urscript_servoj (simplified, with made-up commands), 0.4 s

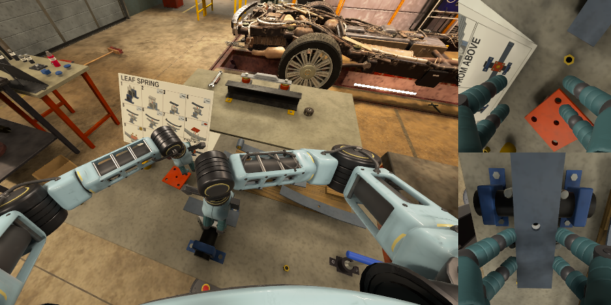R joints 62 18 -82 121 66 -103 120, 298 1 166, 0 -2 -100, 93 -38 0, 36, tips 19 -25 130, 19 27 131, -19 26 131, -19 -26 131. L joints 56 35 -74 93 -133 71 -111, 549 113 97, 36 -10 -93, -92 -20 -34, 58, tips 19 37 131, 19 -37 131, -19 -37 131, -19 37 131. Torso joints 774. Base. Head -6 52. Camera 130 -7 664, 62 -6 -79, -10 -100 0
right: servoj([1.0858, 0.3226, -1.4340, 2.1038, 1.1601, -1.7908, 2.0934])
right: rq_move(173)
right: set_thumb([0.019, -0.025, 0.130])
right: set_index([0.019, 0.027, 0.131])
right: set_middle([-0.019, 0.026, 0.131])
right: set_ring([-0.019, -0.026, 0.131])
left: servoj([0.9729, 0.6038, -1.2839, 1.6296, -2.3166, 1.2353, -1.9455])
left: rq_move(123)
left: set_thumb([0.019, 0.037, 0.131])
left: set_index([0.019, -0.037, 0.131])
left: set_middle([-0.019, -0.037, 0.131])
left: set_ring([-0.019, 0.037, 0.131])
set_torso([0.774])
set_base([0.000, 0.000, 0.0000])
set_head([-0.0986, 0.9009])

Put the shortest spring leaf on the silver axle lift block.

right: servoj([1.1019, 0.3394, -1.4793, 2.1016, 1.1540, -1.7362, 2.1036])
right: rq_move(207)
right: set_thumb([0.019, -0.002, 0.122])
right: set_index([0.019, -0.008, 0.114])
right: set_middle([-0.019, -0.009, 0.114])
right: set_ring([-0.019, 0.009, 0.115])
left: servoj([0.9722, 0.6037, -1.2844, 1.6294, -2.3175, 1.2345, -1.9451])
left: rq_move(121)
left: set_thumb([0.019, 0.038, 0.131])
left: set_index([0.019, -0.038, 0.131])
left: set_middle([-0.019, -0.038, 0.131])
set_base([0.000, 0.000, -0.0001])
set_head([-0.1012, 0.9006])
